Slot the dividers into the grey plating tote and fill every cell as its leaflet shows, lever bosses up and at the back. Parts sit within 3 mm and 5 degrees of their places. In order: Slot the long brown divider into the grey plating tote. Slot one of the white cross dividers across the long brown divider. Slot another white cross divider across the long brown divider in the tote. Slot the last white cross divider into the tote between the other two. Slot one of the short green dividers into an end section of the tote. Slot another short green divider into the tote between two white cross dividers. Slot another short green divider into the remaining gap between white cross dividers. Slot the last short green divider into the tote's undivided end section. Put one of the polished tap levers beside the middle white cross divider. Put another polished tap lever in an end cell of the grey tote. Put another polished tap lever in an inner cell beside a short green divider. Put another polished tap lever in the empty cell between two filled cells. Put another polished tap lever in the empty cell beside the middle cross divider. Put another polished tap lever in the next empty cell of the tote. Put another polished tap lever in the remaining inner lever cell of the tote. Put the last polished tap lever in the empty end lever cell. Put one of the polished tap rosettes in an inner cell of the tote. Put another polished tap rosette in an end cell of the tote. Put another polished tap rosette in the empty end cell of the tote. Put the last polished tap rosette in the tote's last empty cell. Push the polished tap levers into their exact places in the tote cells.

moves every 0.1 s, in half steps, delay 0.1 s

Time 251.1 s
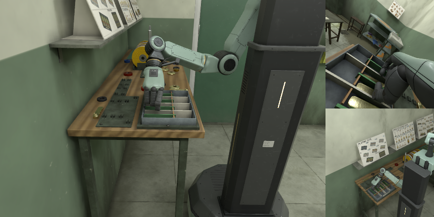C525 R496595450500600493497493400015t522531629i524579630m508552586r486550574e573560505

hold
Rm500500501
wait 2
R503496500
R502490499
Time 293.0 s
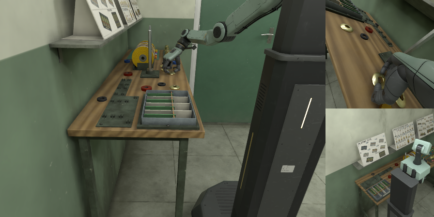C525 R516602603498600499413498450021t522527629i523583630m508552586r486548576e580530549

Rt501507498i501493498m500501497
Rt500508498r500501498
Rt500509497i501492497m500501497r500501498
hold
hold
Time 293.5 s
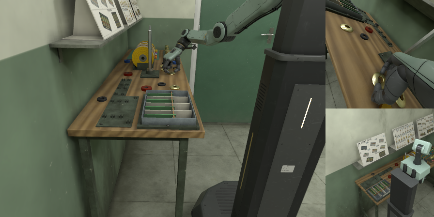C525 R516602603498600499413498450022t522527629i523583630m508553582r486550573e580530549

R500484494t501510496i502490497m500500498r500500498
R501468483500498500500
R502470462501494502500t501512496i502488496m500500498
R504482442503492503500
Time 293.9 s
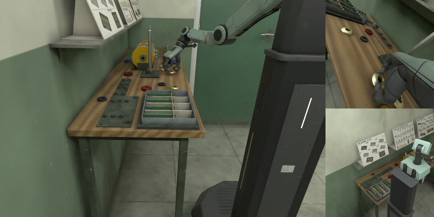C525 R516598601498600500414498449021t522528629i523583631m508553580r486550571e581534546

R505490428503492503500
R504496418501492502500t501514495i502486494m500501499r500501498
R506500411501490502500
R506498401
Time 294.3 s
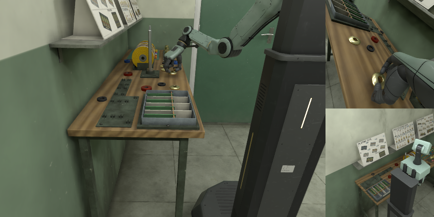C525 R517596587496600502417498445021t522528629i523583631m508553579r486550570e585547533

R505494391499496498500t501515494i502485493m500500498
R506490383496500498500
R506488380495504497500
R505486378492506494500t501516494m500500499r500501499
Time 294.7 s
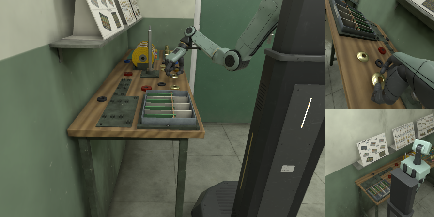C525 R518595560496600502418498443022t522528629i523583631m508554577r486551569e590559516

R505482381489510493500
R505480381489512493500
R505480381488514492500
R505480381488514492500
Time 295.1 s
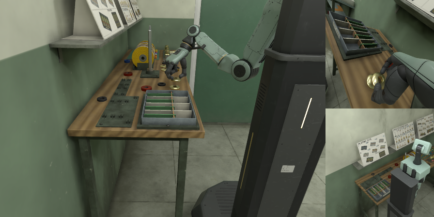C525 R520591533501600496414499450022t522528629i523583631m508554576r486552568e597566500

R504482384488514492500
R505482381488510495500
R505484381491506495500
R505490381495500497500
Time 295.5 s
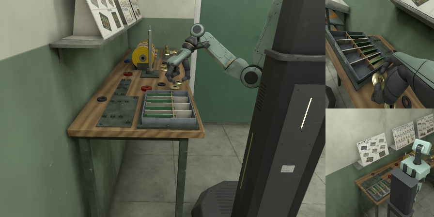C525 R521587507506599489409501458022t522528629i523583631m508554576r486552568e604570487

R505494378496494501500
R505498378500486503500
R505502378504478507500
R503506385505474509500
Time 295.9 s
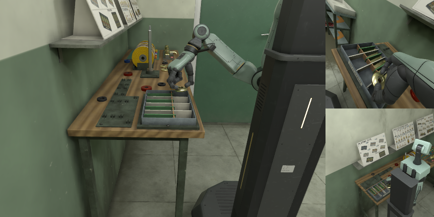C525 R522586480507599490412501452022t522528629i523583631m508554576r486552568e611571479

R505508397506472510500
R503510414506472510500
R502510433505474509500
R500506453504482507500
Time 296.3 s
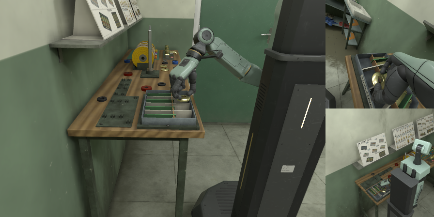C525 R523588459501600497424499435022t522528629i523583631m508554576r486552568e617571476

R500504472502488506500
R498504486
R499502496500498500500
hold
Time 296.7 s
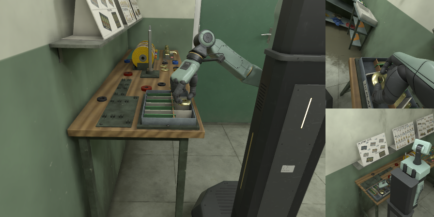C525 R523589454498600499430498429022t522528629i523583631m508554576r486552568e618571476

hold
R498508501498500501500
R497518503
R500520503
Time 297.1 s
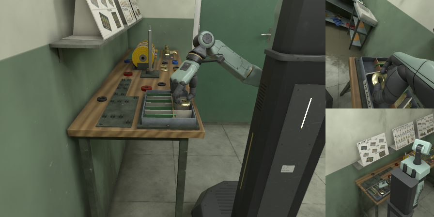C525 R522590454498600498430498429022t522528629i523583631m508554576r486552568e618571476

R500518503
R500514503
R498508501
hold
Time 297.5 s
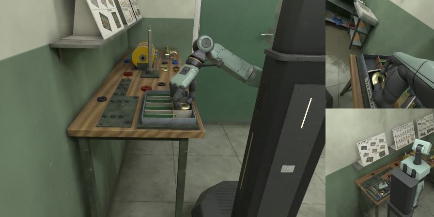C525 R522594455498600498430498429022t522528629i523583631m508554576r486552568e620571476

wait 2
R500500500t500508497i501492497
Rt500500501i500499500
Rt500499500i500501500
hold
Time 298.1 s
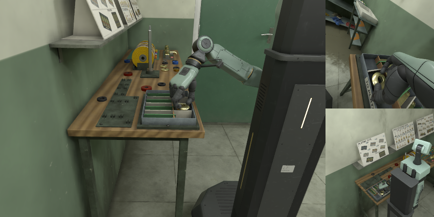C525 R522594455498600498430498429022t522528630i523583631m508554576r486552568e620571476

Rt500497500i500504500m500499503r500499503
Rt500497499i500504499m500499508r500497507
Rm500498509r500497508
Rm500499508r500498507
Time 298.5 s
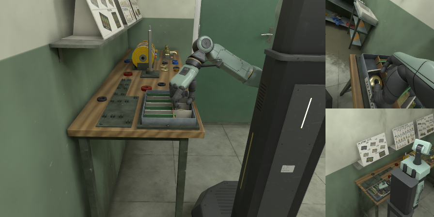C525 R522594455498600498430498429024t522526630i523586631m508553578r486551570e620571476

Rm500500506r500499505
hold
hold
Rr500500501
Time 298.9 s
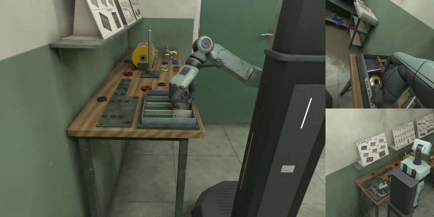C525 R522594455498600498430498429026t522524628i522588630m508552588r486548578e620571476

R500496500
R500492500m500500501
R500486500
R500478500
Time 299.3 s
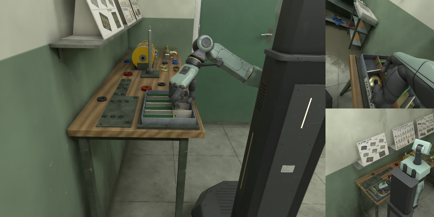C525 R522593455498600498430498429026t522524628i522588630m508552589r486548580e619571476

R502478499
hold
hold
hold
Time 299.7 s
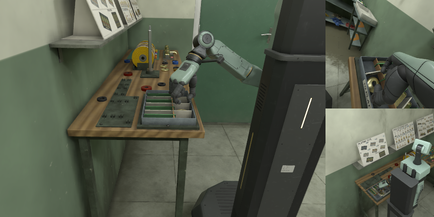C525 R522590454498600498430498429026t522524628i522588630m508552590r486548580e618571476

R497500521500506500500t500499500i500501500
R495498544501512502500
R494498565500518503500
R492500580500524503500
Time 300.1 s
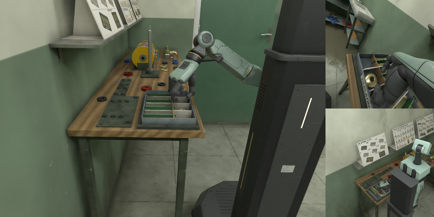C525 R521589461497600499425497433027t522524628i522589630m508552590r486548580e618571476

R490500600501530504500
R487500615502536506500
R485500622502538506500
R484500623504538505500
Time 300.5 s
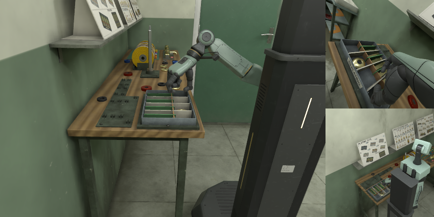C525 R519589484493600499412494453028t522524628i522589630m508552590r486548580e620571476

R484500623503538503500
R485500622503536503500
R486502624503536503500
R486504624503536503500
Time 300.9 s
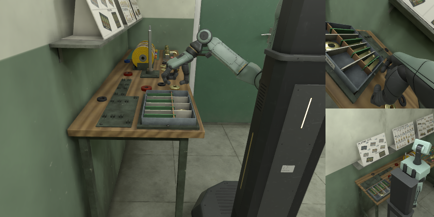C525 R516589507491600501403491476028t522524628i522589630m508552590r486548580e615571478

R485504625503534503500
R485504625501532502500
R486506624502532499500
R486508624502532499500
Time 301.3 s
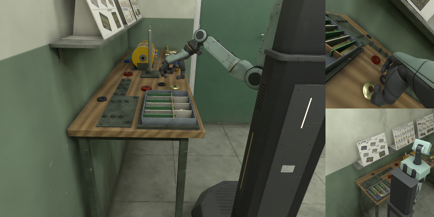C525 R513591538490599503401490504028t522524628i522589630m508552590r486548580e608571485

R486508624500532497500
R486508624500532497500
R485510625499532498500
R485510625499532498500
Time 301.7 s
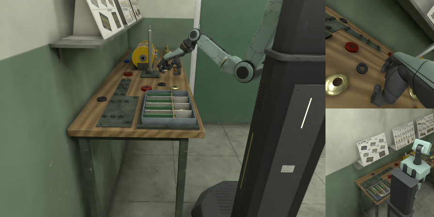C525 R511593562493600503403492525028t522524628i522589630m508552590r486548580e599567497

R486508624500532497500
R486508624502530499500
R486510624502530499500
R485510622500530497500
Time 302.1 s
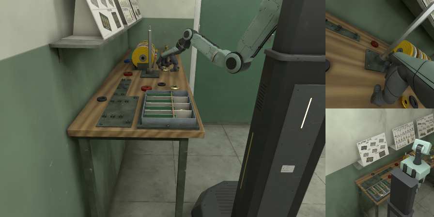C525 R508595589495600502412495546028t522524628i522589630m508552590r486548580e591561512

R487508612500528497500
R489506598502526499500
R490504579503520500500
R492502562503516500500
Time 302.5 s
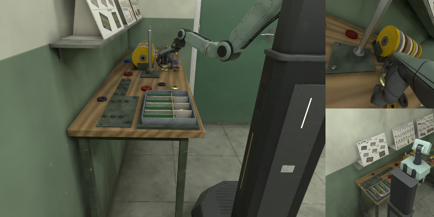C525 R506598616498600501424498565028t522524628i522589630m508552590r486548580e583550527

R493502542502510499500
R495500525501506502500
hold
R498500501
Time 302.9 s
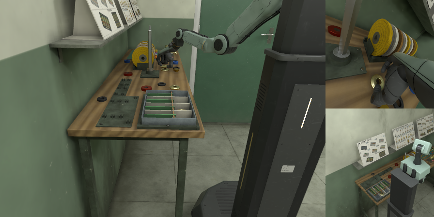C525 R505598624498600501429498570028t522524628i522589630m508552590r486548580e579544534

R499500498502500499500
hold
hold
R500508500
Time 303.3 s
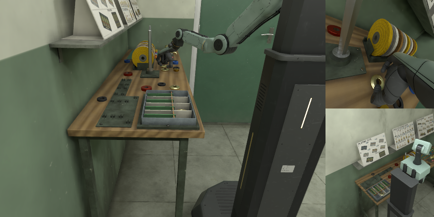C525 R505598624499600502429498570028t522524628i522589630m508552590r486548580e579544534

R501516502
R500518503
R500514503
R501508502
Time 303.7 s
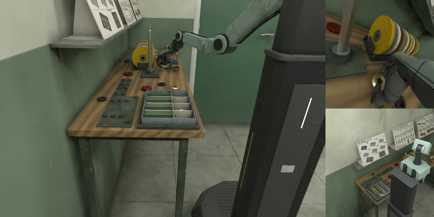C525 R505601625499600502429498570028t522524628i522589630m508552590r486548580e579543535

R501504502
hold
R500502500
hold
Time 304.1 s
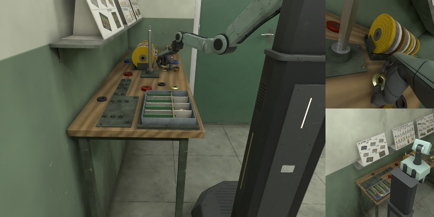C525 R505602625499600502429498570028t522524628i522589630m508552590r486548580e579543535

hold
Rt500502500i500499500
Rt500505500i500495500
hold
Rt500501500i500495500
Rt500498500i501495500
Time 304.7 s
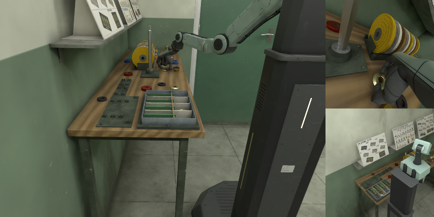C525 R505602625499600502429498570022t522527629i522585630m508552590r486548580e579543535

Rt500501499i500498499m500500499
Rt500508498i501494498m500500497r500501497
Rt501515496i502489495m500499496r500500496
Rt501515496i502487495m500500496
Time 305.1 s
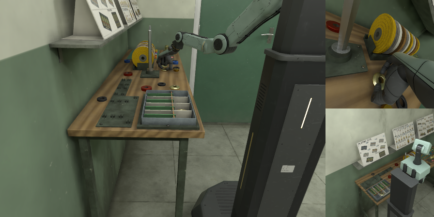C525 R505602625499600502429498570022t522526629i523583630m508552589r486548579e579543535

R500500500t501516495i502485494m500500496r500500497
Rm500500496r500500497
Rm500500496r500500497
Rm500500496r500501497
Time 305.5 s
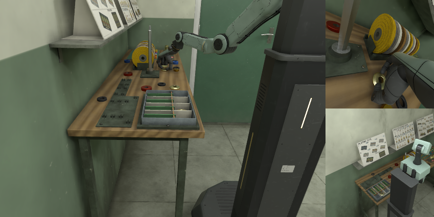C525 R505602625499600502429498570021t522527629i523584631m508552583r486549574e579543535

Rm500500496r500501497
hold
R500498500m500501497r500501497
R500482494
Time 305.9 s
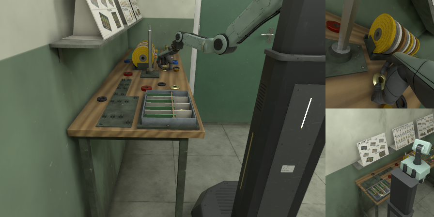C525 R505602625499600502429498570021t522527629i522584631m508552578r486549571e579543535

R503466485
R507462458501498502500i503485494m500501499r500502498
R509470430500494503500
R512480409498492501500
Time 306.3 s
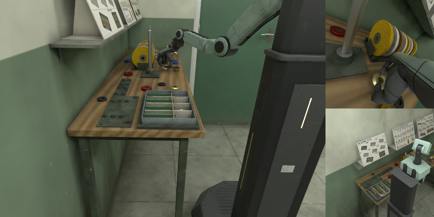C525 R506597620498600502429497570022t522527630i523583631m508553576r486551568e581547531

R513486398500492500500
R515488388500492500500
R517486381498490501500
R516486379498490501500
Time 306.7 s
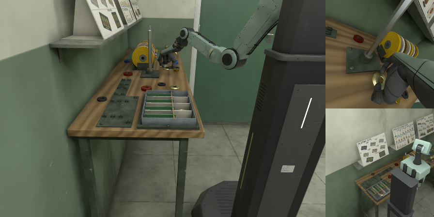C525 R509593598497600503425495566022t522527630i523583631m508554576r486552567e588559515

R516486379498490501500
R516486379498490501500
R516488379498490501500
R516488379498490501500
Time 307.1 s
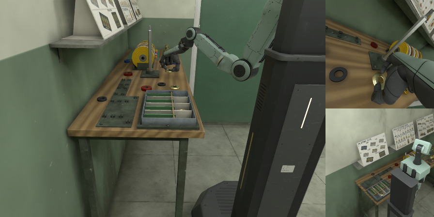C525 R512590572495600504420493560022t522527630i523583631m508554576r486552567e598567498

R515488378497492503500
R515488378497494503500
R516492379
R515494378499500498500
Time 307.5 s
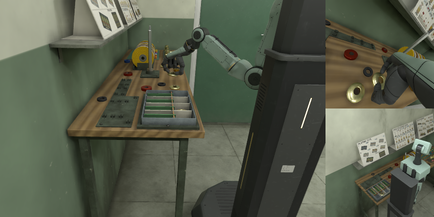C525 R515588549493600504418492556022t522527630i523583631m508554576r486552567e609571484

R513496379497504497500
R513498388497506497500
R513502398497508497500
R513504403495512497500
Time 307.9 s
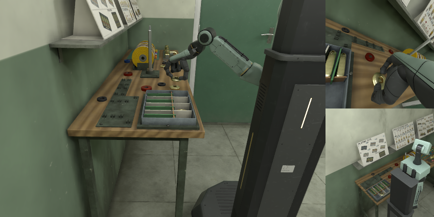C525 R519586519494600504419492558022t522527630i523583631m508554576r486552567e620571475

R510504406495514497500
R508506413496514495500
R506506427498512494500
R505506444497510497500
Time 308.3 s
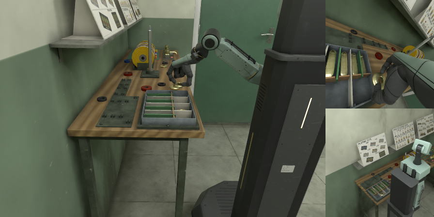C525 R521587499496600503425495566022t522527630i523583631m508554576r486552567e625571476

R503504463497506497500
R502502477497504497500
hold
hold
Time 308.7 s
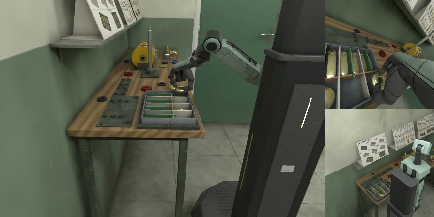C525 R522588491498600502429497570022t522527630i523583631m508554576r486552567e624571477

R501510502
R501520502
R503522503
R503518503
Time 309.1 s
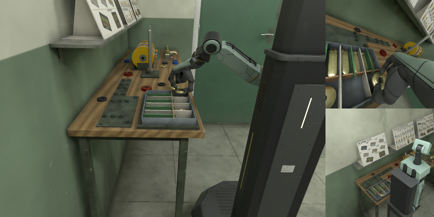C525 R522591490499600502429498570022t522527630i523583631m508554576r486552567e625571477

R501514502
R500508500
R500502500
hold
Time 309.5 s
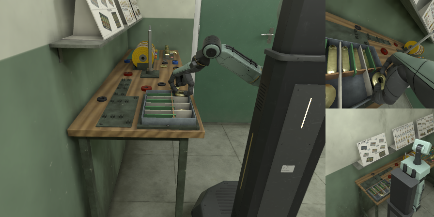C525 R523594490499600502429498570022t522527630i523583631m508554576r486552567e627571477

Rt502516494
hold
R500500500t501512496i501489496
Rt500504499i500496499
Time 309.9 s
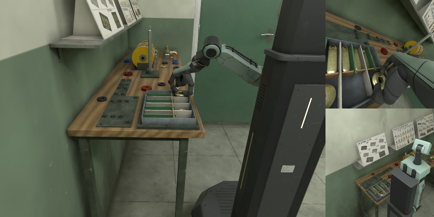C525 R523594490499600502429498570022t523527630i523583631m508554576r486552567e627571477

Rt499500500i500501500
Rt499499500
Rt499498500i500502500
Rt499496500i499505500m500499506r500498505
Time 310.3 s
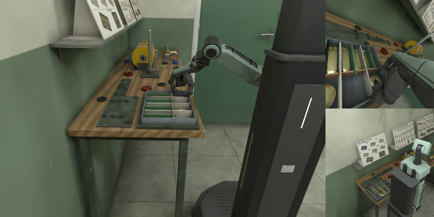C525 R523594490499600502429498570023t522527630i523584631m508554576r486552567e627571477

Rt500498499m500499507r500496508
Rm500500507r500497509
Rm500500507r500499507
Rm500500506
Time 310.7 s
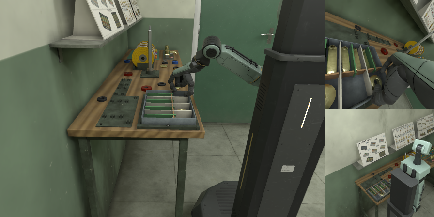C525 R522594490499600502429498570027t522524629i522588631m508553583r486548575e627571477

Rm500499505r500500503
hold
hold
R500494500
R500488500
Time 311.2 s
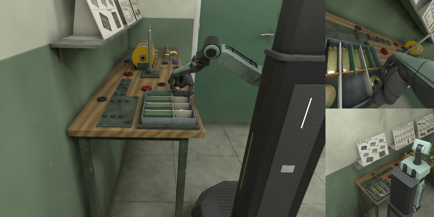C525 R523594490499600502429498570027t522525629i522588631m508552589r486548580e627571477

R500480500
R500478500
R500484500
hold
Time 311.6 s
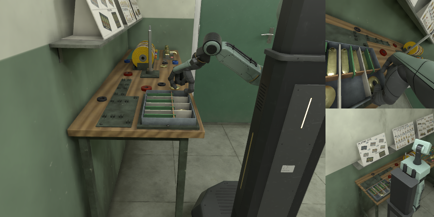C525 R522590490498600502429498570027t522525629i522588631m508552589r486548580e625571477

hold
hold
R500496500t500499500
R500494500
R500496500
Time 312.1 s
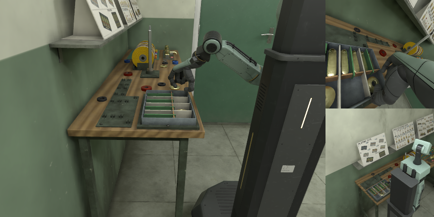C525 R523590490499600502429498570027t522525629i522588631m508552589r486548580e625571477

R500498500
hold
hold
B501500500
B509500500
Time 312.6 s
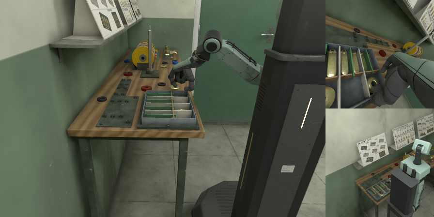C525 R523589490499600502429498570027t522524629i522588631m508552589r486548580e624571477

B522500500
B532500500
B533500500
B525500500
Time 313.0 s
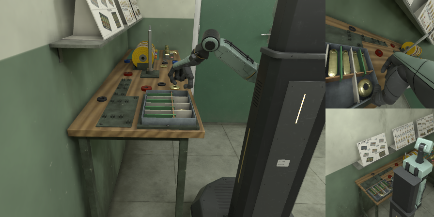C525 R523589501499600502429498571027t522524629i522588631m508552589r486548580e624571485

B511500500
hold
hold
hold
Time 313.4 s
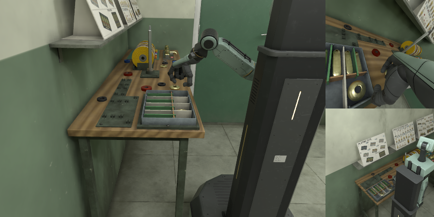C525 R522589505499600502429498570027t522524629i522588631m508552589r486548580e624571491

hold
hold
hold
R500500497500498500500
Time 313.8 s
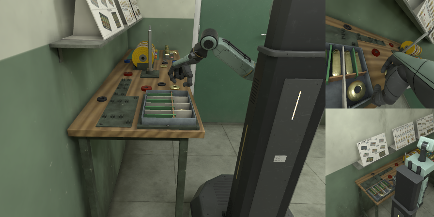C525 R523589505499600501429498571027t522524629i522588631m508552589r486548580e624571491

R498502510500488500500
R498506523500474500500
R497510531500462500500
R497512537500452500500
